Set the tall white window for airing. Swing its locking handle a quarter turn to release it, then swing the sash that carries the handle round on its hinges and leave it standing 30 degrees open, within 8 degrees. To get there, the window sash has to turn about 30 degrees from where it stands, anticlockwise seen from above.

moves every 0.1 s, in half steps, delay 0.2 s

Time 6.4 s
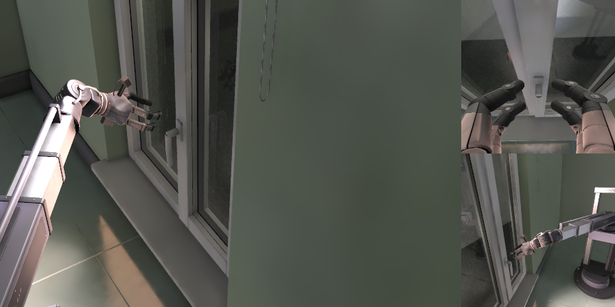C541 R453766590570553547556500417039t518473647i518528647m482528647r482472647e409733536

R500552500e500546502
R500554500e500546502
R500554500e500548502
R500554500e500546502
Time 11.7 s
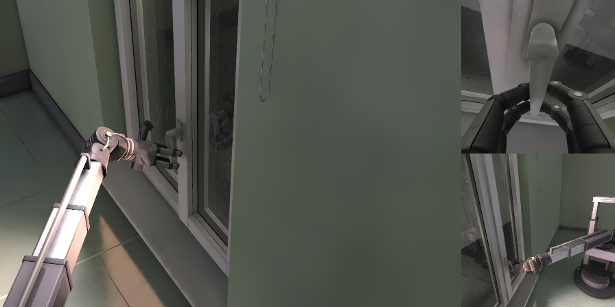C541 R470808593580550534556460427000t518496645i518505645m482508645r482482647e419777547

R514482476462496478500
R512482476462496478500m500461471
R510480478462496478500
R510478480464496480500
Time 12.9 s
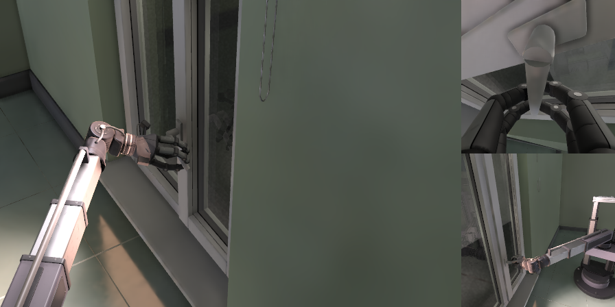C541 R477797583594533510534408480000t518496645i518505645m482507645r482482647e417776552

R494472500462498484500
R494470500462498484500
R492470502462498484500
R490474504464500486500
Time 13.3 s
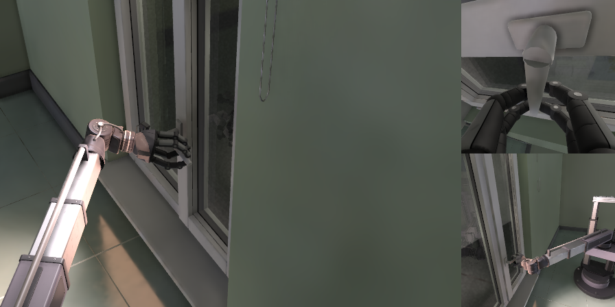C541 R478792582597525505524403504000t518496645i518505645m482507645r482481648e416776554

R488482502474498490500
R482490496486494494500
R472494484496490498500r500550465
R460496472504484500500
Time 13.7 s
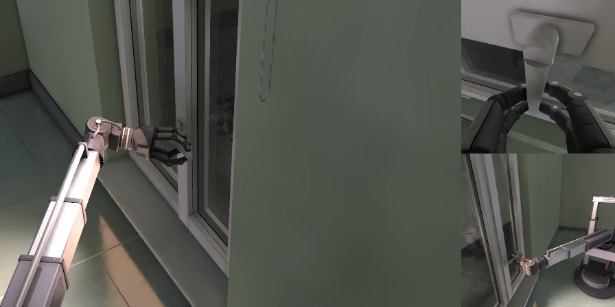C541 R478788582598518501517404524000t519495645i518504645m482506644r482480648e415776556

R452500457506476502500
R449502445506470502500
R447504439506468504500
R449504435506468504500
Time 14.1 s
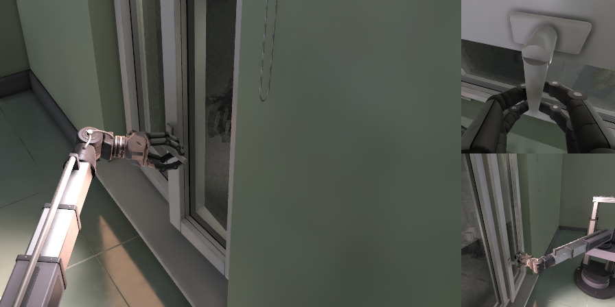C541 R473788577597519515515404523000t519495645i518504645m482506645r482481648e412776545

R455504435504468504500r500549466
R461504440502472502500r500548467
R467504446500476502500r500547467
R473504454500480502500
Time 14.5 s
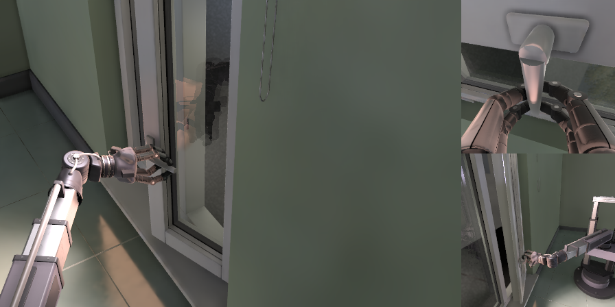C541 R465788565591519536511403523000t519495645i518504645m482508645r482483648e408776521

R478502466500484502500m500460469
R482502476500488502500
R486502484500492502500m500459468
Rm500460469
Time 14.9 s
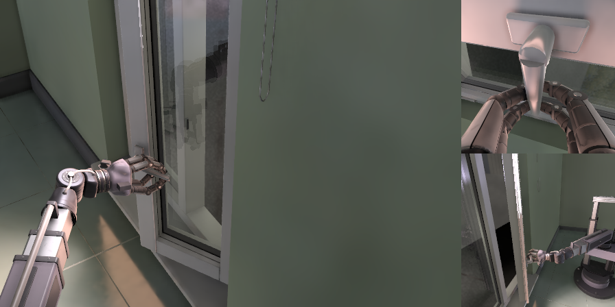C541 R461788558586519548508403524000t518495645i518504645m482508645r482483648e407776504

hold
hold
R490508496t500522486i500469478m500467478r500538478
Rt500508496i500488494m500487494r500514494
R488506494t500499500i500500501m500499500r500499500
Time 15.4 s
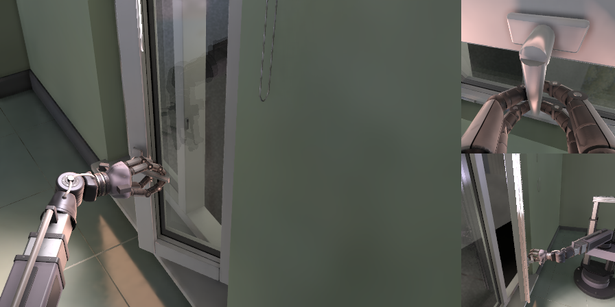C541 R461788556584519550508403525000t518495645i518504645m482508645r482483648e408776500

R490506492502502504500t500499500i500501500m500499500r500497500
R492506492504502504500t500498499i500501499r500496500
R494506492504500506500t500498500i500502499m500497498r500496500
R488506486506500506500t500494500i500507500m500499497r500494500
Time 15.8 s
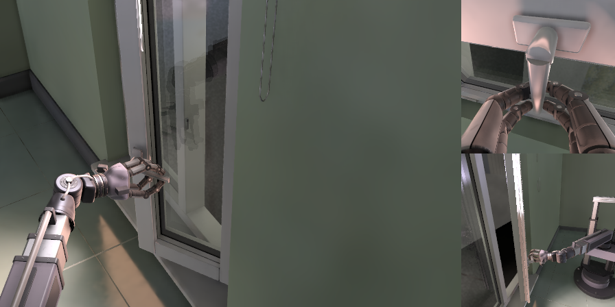C541 R460789556584520550508403524000t518493646i518506646m482515647r482483648e407777500

R482506480t500487501i500515501m500506497r500491499
R470504468t500482501i500521500m500512497r500488499
R461502456502500502500t500483501i500521498m500517499r500489499
R453500447i500516498m500510501r500494500
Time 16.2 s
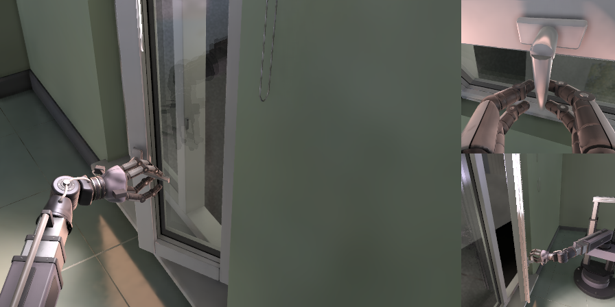C541 R458790553584521551512403522015t518486645i518517647m482519646r482477647e405777497

R453500447i500505500r500499500
R457500455i500497501m500499501
R466500464i500494501
R480500480r500501500
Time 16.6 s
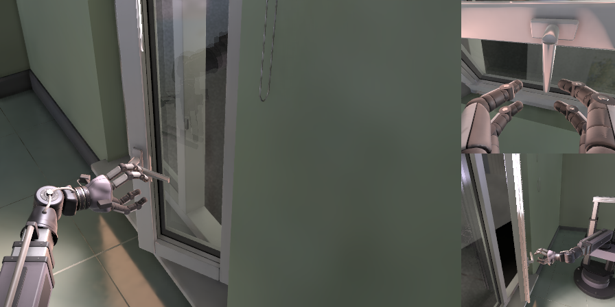C541 R449790544583522551512403521052t518470646i518537646m482532646r482467647e398777487

R494502492
Ri500499500
hold
hold
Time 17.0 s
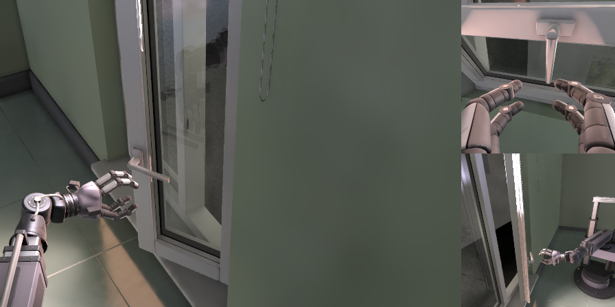C541 R444790539583522551513403521046t518469646i518532647m482531646r482469647e394777482

R500500500
hold
hold
hold
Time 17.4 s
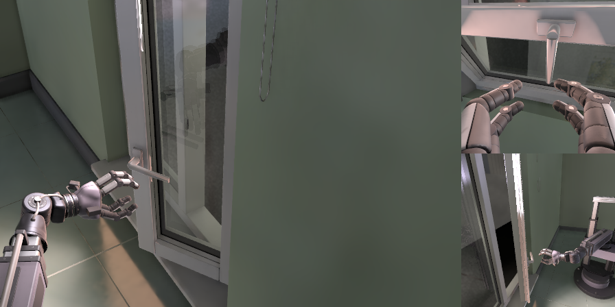C541 R444790539583522551513403521046t518469646i518532647m482531646r482469647e394777482

hold
hold
hold
hold
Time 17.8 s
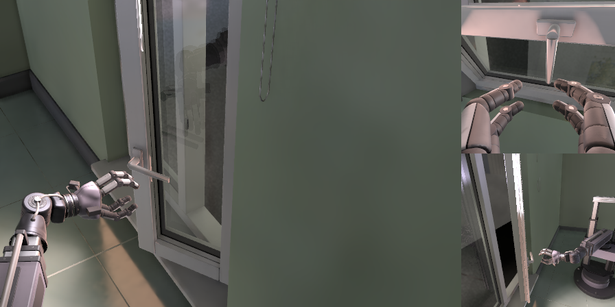C541 R444790539583522551513403521046t518469647i518532647m482531646r482469647e394777482

done
